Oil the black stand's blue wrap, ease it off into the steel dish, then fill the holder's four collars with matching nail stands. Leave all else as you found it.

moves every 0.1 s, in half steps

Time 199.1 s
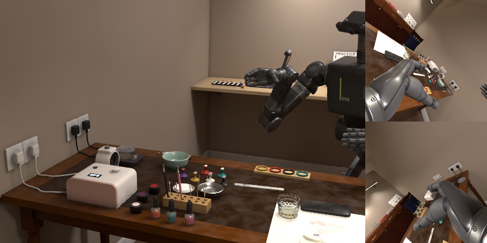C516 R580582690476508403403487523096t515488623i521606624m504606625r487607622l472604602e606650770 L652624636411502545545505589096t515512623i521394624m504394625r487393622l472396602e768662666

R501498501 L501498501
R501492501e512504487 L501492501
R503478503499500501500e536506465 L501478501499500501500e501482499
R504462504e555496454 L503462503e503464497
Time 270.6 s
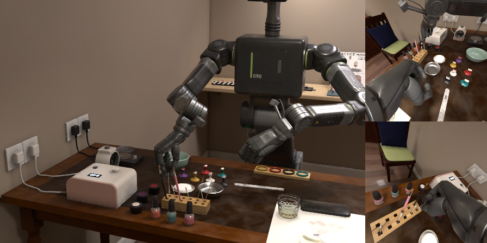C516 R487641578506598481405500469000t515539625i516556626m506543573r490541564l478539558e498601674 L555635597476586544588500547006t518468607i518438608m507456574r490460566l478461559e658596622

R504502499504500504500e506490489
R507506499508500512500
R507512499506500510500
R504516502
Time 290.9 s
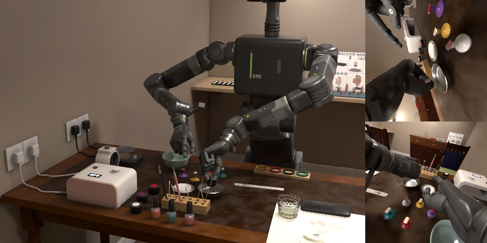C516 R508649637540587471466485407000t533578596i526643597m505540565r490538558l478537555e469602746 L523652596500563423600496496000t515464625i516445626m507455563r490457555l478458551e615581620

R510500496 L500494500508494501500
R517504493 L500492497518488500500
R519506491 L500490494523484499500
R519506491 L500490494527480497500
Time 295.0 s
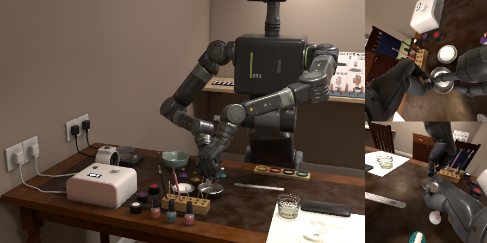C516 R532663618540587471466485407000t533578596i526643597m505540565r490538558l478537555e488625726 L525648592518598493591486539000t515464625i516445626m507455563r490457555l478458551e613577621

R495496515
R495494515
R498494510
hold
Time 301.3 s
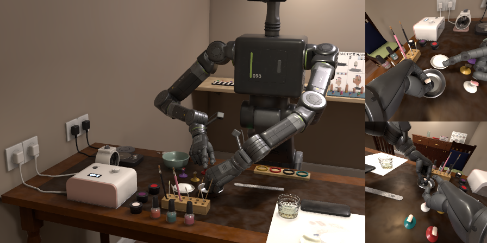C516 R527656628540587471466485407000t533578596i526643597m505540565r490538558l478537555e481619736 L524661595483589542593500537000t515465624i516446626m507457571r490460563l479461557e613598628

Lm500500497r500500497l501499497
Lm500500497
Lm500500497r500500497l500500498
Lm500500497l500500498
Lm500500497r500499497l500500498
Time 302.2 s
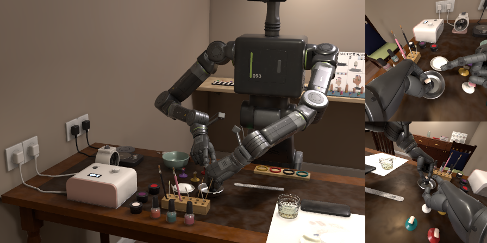C516 R528656627540587471466485407000t533578596i526643597m505540565r490538558l478537555e482620735 L524657595484589543594500535000t515465624i516446626m506456564r490459557l479459551e614596627

R513498494 L500470500494512500500
R510498494 L499472501493518498500m500499499r500498499l500499500
R512498492 L499472501493522498500
R510498491 L497472500492522499500e467466502
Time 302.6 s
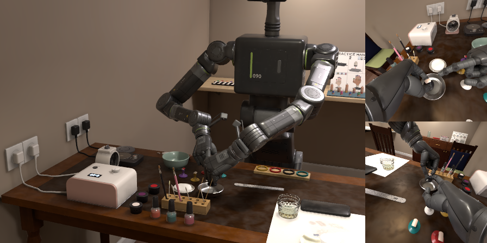C516 R530656625540587471466485407000t533578596i526643597m505540565r490538558l478537555e484622733 L523651594491591540598500521000t515465624i516446626m506455563r490457556l478458551e610592627

R508498488 L499474501490522498500
R506498486 L500474500490520498500
R505500485 L500478503493518498500
R502502485 L501484501496514498500
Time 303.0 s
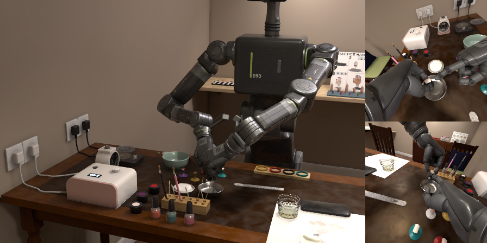C516 R531657622540587471467485407000t533578596i526643597m505540565r490538558l478537555e485623730 L523647594498594535600500508000t515465624i516446626m506454563r490457556l478458551e604586628

R501500489 L501488501497508500500
R502498496 L501494501
hold
hold
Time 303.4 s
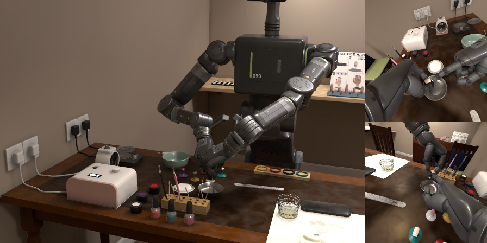C516 R531657621540587471466485407000t533578596i526643597m505540565r490538558l478537555e485623729 L523646594498594534600500505000t515465624i516446626m506454563r490457556l478458551e601585629

hold
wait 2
R503498497
R503498495
R502496493
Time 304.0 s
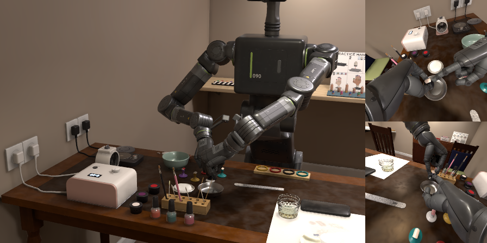C516 R531657620540587471466485407000t533578596i526643597m505540565r490538558l478537555e486624728 L523646594498594534600500505000t515465624i516446626m506454563r490457556l478458551e601585629

R500496494
R502496496
R502496496
R503496497
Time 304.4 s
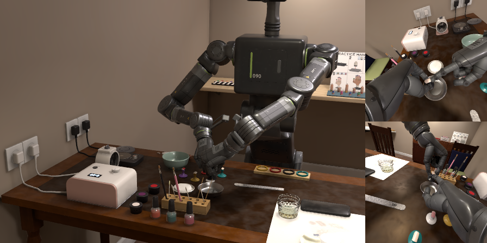C516 R531656619540587471466485407000t533578596i526643597m505540565r490538558l478537555e486623727 L523646594498594534600500505000t515465624i516446626m506454563r490457556l478458551e601585629

hold
Ri501501499
hold
hold
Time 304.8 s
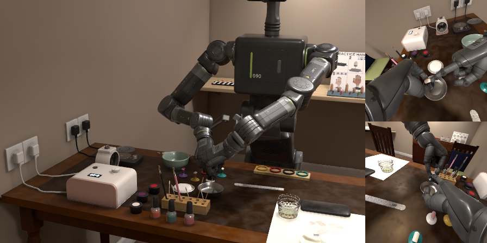C516 R531656619540587471466485407000t533578596i527643597m505540565r490538558l478537555e486624727 L523646594498594534600500505000t515465624i516446626m506454563r490457556l478458551e601585629

R501500499i502501500
R501500499499500501500
R501500499
R503500500i500501499
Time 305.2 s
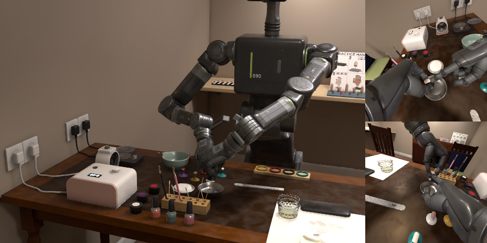C516 R531657619540587471466484407000t533578596i528643597m505540565r490538558l478537555e486624727 L523646594498594534600500505000t514465624i516446626m506454563r490457556l478458551e601585629

R503500500i499501498
Ri498504494
Ri498505493
Ri498505493
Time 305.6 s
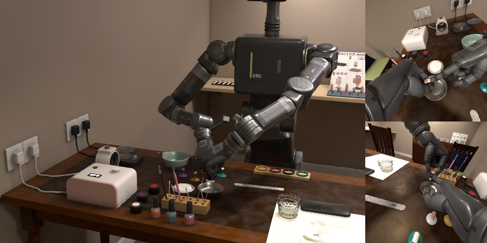C516 R531657619540587471466484407000t533578596i525645595m505540565r490538558l478537555e486624727 L523646594498594534600500505000t514465624i516446626m506454563r490457556l478458551e601585629

Ri500505493
Ri503504493
Ri505504493
R503500500i507504493
R503502500i508504493
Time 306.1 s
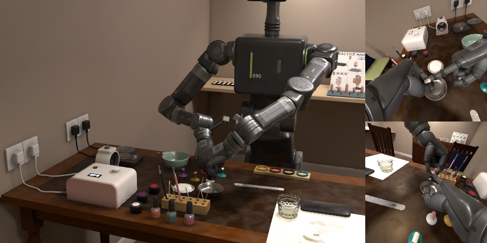C516 R531657619540587471466484407001t533578596i527648592m505540565r490538558l478537555e486624727 L523646594498594534600500505000t514465624i516446626m506454563r490457556l478458551e601585629

R503502500
R503500500i504504493
R504500499i501502496
R504502499501498501500i498500499
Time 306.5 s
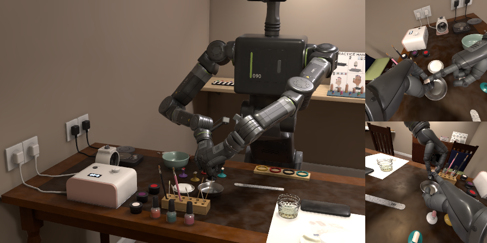C516 R531658619540587471466484407002t533578596i531650587m505540565r490538558l478537555e487624727 L523646594498594534600500506000t514465624i516446626m506454563r490457556l478458551e601585629

R504502499i494496506
R503502500i495492511
Ri498493510
Ri499489513
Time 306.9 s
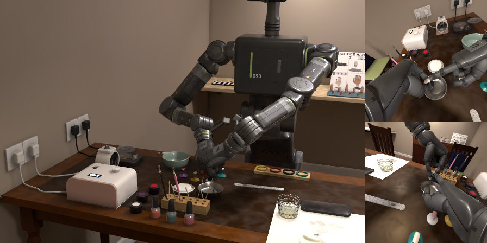C516 R531658618539587470466483407001t533578596i527648591m505540565r490538558l478537555e487625727 L523647594499594534600499506000t514465624i516446626m506454563r490457556l478458551e601585629

Ri499488513
R504506502i499487514
hold
hold
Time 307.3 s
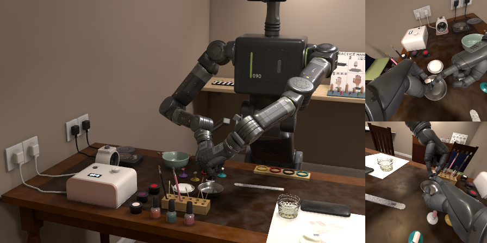C516 R531659618540587470466484407000t533578596i526637603m505540565r490538558l478537555e487625727 L523647594498594534600500505000t514465624i516446626m506454563r490457556l478458551e601585629

Ri501504497
Ri501509491
Ri501512486
R501498501500500500500i500509488
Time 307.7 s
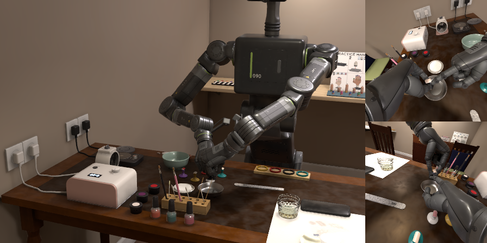C516 R531659618540587471467485407000t533578596i527644596m505540565r490538558l478537555e487625727 L523646594498594534600500505000t514465624i516446626m506454563r490457556l478458551e601585629

Ri500506491
Ri499503494
Ri499500498
Ri498497503
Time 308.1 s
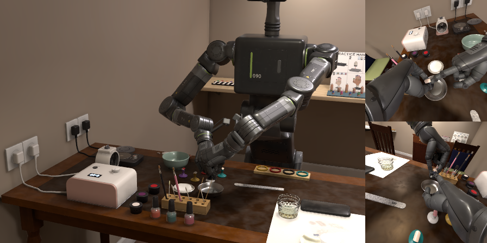C516 R531660619540587471467485407000t533578596i527646592m505540565r490538558l478537555e487625727 L523646594498594534600500505000t514465624i516446626m506454563r490457556l478458551e601585629

Ri498495507
Ri499496507
Ri500495507
R504498504i501497505
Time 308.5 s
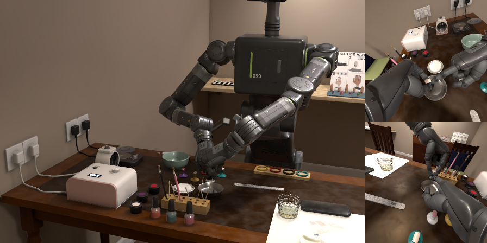C516 R531659618540587471467484407000t533578596i526642599m505540565r490538558l478537555e487624727 L523647594499594534600500505000t514465624i516446626m506454563r490457556l478458551e601585629

R504498510i502499501
R501496513i503502497
R501494513i502504495
R502492514i500503496
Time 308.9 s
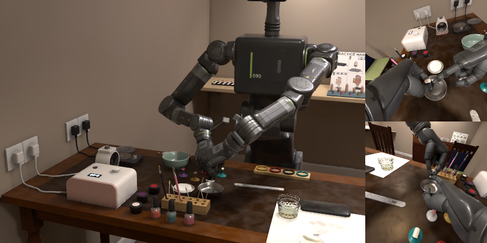C516 R531659621540587471467484407000t533578596i528642598m505540565r490538558l478537555e486624729 L523646594498594534600500505000t514465624i516446626m506454563r490457556l478458551e601585629

R502492514i498501499
R502494511
hold
hold
